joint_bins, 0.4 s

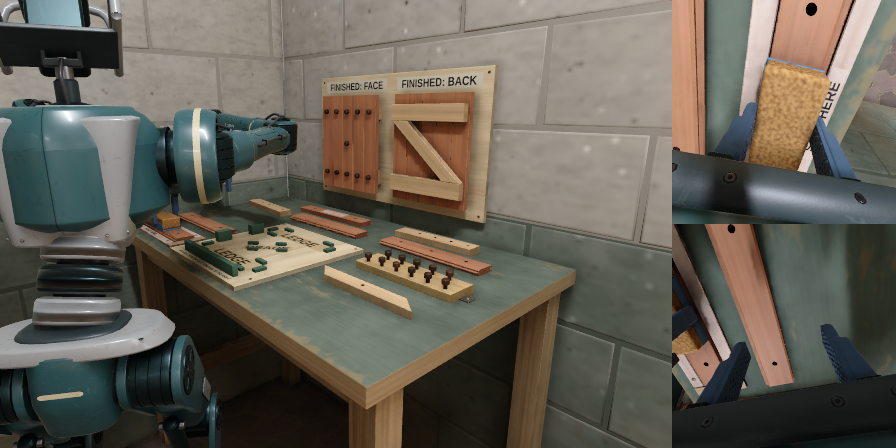R joints 94 34 -86 76 -88 97 12, 551 -196 113, 0 0 -100, 50 -86 0, 72. L joints 104 -2 -115 67 -67 73 -87, 503 -47 41, 1 1 -100, -50 87 0, 51. Torso joints 311. Base. Camera -856 -307 361, 95 -18 -26, -19 -98 -1

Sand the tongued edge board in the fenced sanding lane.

128 127 128 127 128 128 128 167 121 130 129 104 127 135 106 95 128 128 128 128
